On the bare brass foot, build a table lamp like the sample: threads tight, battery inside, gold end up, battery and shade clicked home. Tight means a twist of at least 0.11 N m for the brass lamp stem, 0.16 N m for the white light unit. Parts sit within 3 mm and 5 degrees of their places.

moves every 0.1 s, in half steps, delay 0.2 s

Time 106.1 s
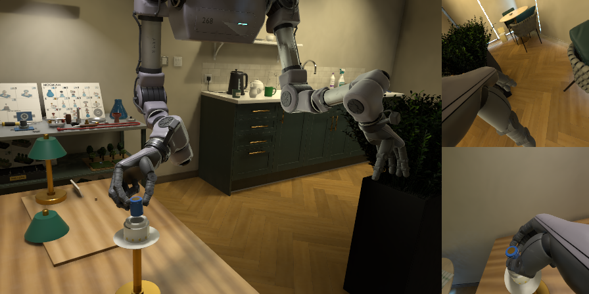C516 R461578408527557423406500467020t514529624i522565625m505564625r488543556l472541551e444543529 L616573460505598481414495450096t515512623i526395624m505394625r484394622l460398603e566536535

hold
hold
R502508502
R504514501
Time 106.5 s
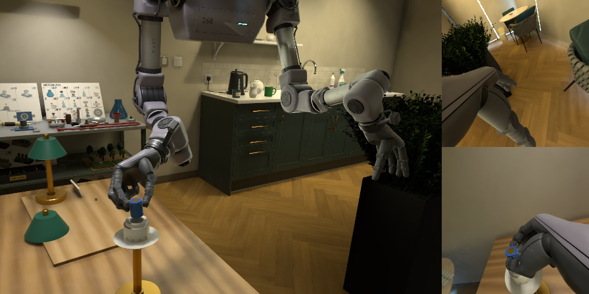C516 R461578408527557423406500467021t515529624i522565625m505564625r488543556l472541551e444543529 L616573460505598481414494450096t515512623i526395624m505394625r484394622l460398603e566536535

R504514499
R502512500
R500510500
R498510500
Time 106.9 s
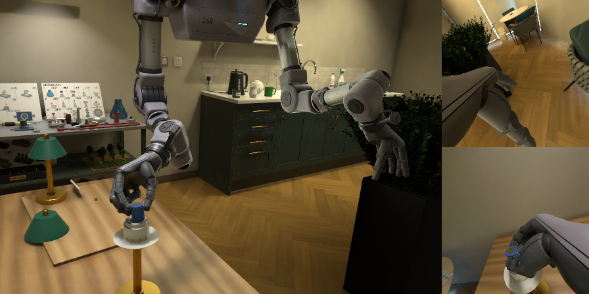C516 R461581408527557423406500467021t515529624i522565625m505564625r488543556l472541551e444543528 L616573460505598481414495450096t515512623i526395624m505394625r484394622l460398603e566536535

R500512502t499511497i500494498
R500512502t498513497i500493498m500495498
Rt498514496i499491497m500494497
Rt498513496
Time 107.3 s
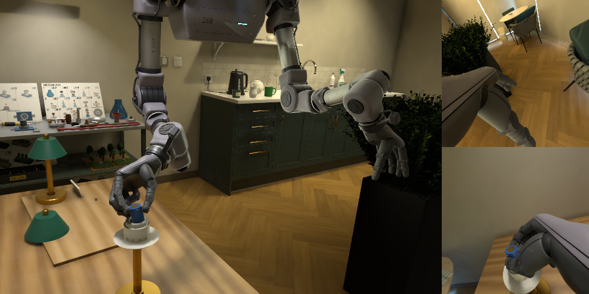C516 R461582408527557423406500467020t517530624i522567625m505564625r488543556l472541551e444543528 L616573460505598481414494450096t515512623i526395624m505394625r484394622l460398603e566536535

Rm500493497
hold
R502504502
R502498502
R502492502500500502500
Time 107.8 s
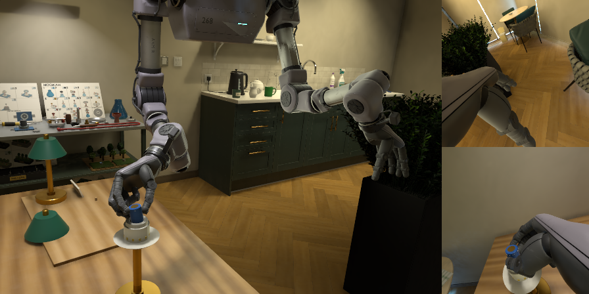C516 R461582408527557423406500467020t516530624i522567625m505564625r488543556l472541551e444543528 L616573460505598481414494450096t515512623i526395624m505394625r484394622l460398603e566536535

R502492502498500511500
R502494502498500519500t500508498i500494499m500495499
R504496501496500521500i500495499
R502498500496500519500t501509498
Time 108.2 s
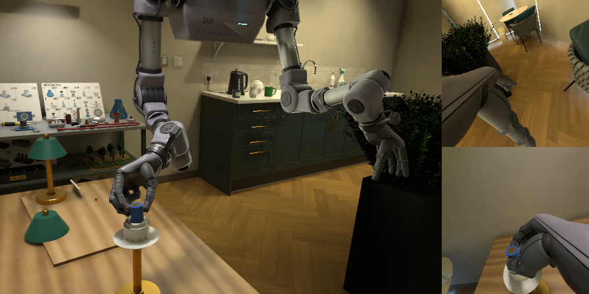C516 R461581408524558422406495467020t514530624i522565625m505564625r488543556l472541551e445543528 L616573460505598482414494449096t515512623i526395624m505394625r484394622l460398603e566536535

R502500500497500513500
R500498500499500504500
hold
hold
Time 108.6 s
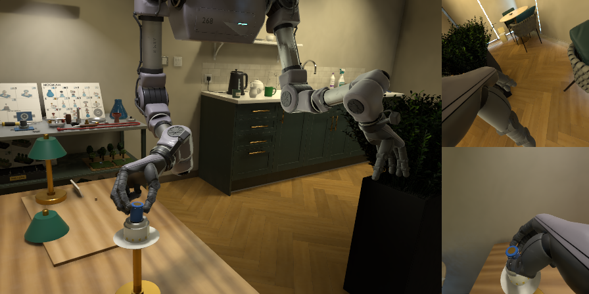C516 R461580408517559421407483467021t513529624i522565625m505564625r488543556l472541551e446543527 L616573460505598481414495449096t515512623i526395624m505394625r484394622l460398603e566536535

R497498497506500490500
R495496495513500483500
R497498495509500486500t503511498
R500504498t503510498
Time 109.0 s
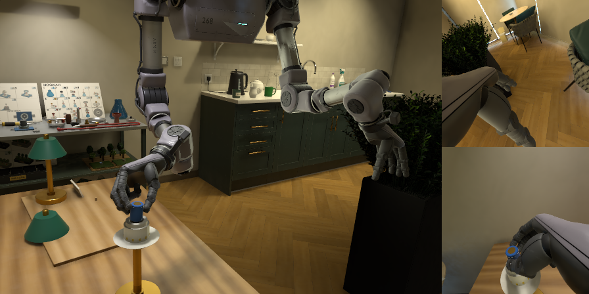C516 R461580408519560422407486467021t513529624i522565625m505564625r488543556l472541551e446543527 L616573461505598482414494450096t515512623i526395624m505394625r484394622l460398603e566536535

R500506500
R500508500t501510497
R500510500
R500510500
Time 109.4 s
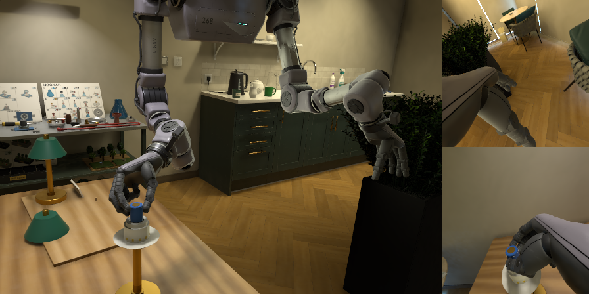C516 R461581408523562425406494466021t515529624i522565625m505564625r488543556l472541551e446543527 L616573460505598481414495450096t515512623i526395624m505394625r484394622l460398603e566536535

R500512500m500495498
R502512498t501512497i500494499m500494498
R502506498t501513496i500493498m500493497
Rt501514496
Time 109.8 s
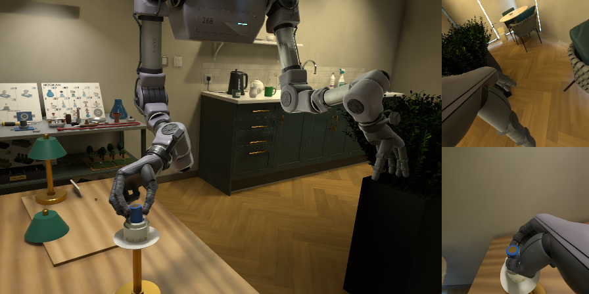C516 R461583408523562425406493466020t515529624i522565625m505564625r488543556l472541551e445543527 L616573461505598482414495450096t515512623i526395624m505394625r484394622l460398603e566536535

hold
hold
R502502498t501507498i500497499m500497499
Rt501500500i500500501m500499500
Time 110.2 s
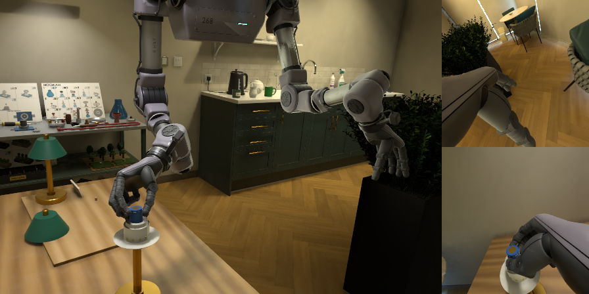C516 R461583408523562425406493466020t515529624i522564625m505564624r488543556l472541551e445543527 L616573460505598481414494450096t515512623i526395624m505394625r484394622l460398603e566536535

R502500498t500499500i500501500m500501500
hold
Rt500500499i500501499m500502500
R502496500t500499500i500502500
